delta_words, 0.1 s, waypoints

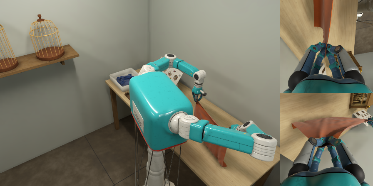R 532 1007 936, -22 77 60, 48 -45 75, 0, tips 0 -6 123, 6 0 125, 0 6 125, -8 0 125. L 407 1006 1277, 1 100 -3, -42 -2 -91, 0, tips 0 6 124, 8 0 124, 0 -7 124, -5 0 127. Base. Camera 1353, -1 59 81, 100 2 0

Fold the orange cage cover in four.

R right 1 up 1 tipaway 0t500521484i467500471m500466471r535500471 L right 1 up 1 away 1 tipright 1t500474482i467500472m500533472r539500468 B500500500
